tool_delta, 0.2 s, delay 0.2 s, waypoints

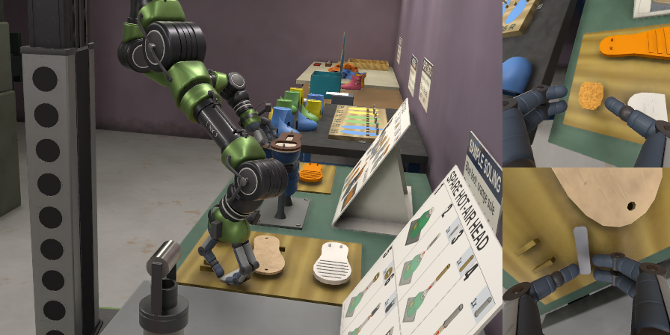R -22 537 1087, 0 100 0, 80 0 -60, 17, tips 0 -17 129, 12 16 131, -12 16 131. L 98 465 1973, 68 71 19, -8 33 -94, 49, tips 0 33 130, 12 -32 131, -12 -32 131. Base. Camera 1305, 1 27 96, 100 -5 0

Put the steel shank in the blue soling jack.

R505500499500500500504t500497500i500502500m500502500 L500499500500500500499t500499500i500501500m500501500 B500500500
